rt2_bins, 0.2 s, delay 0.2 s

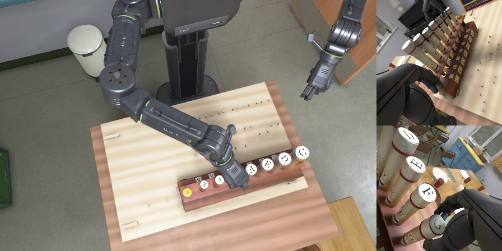R 655 -50 260, 0 0 -100, 86 50 0, 39, tips 13 13 104, 20 65 106, 5 65 105, -8 34 55, -19 34 49. L 447 273 283, 0 0 -100, -80 61 0, 47, tips 13 -9 104, 20 -69 105, 6 -69 105, -9 -34 55, -18 -32 50. Base. Camera 753 -219 1133, -32 8 -94, 27 96 -1

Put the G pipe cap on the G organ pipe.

0 122 123 143 128 128 130 131 128 128 128 128 128 128 128 128 128 128 128 128 129 127 129 128 128 128 128 128 128 104 128 128 128 128 128 128 128 128 128 128 128 128 128 128 128 128 128 128
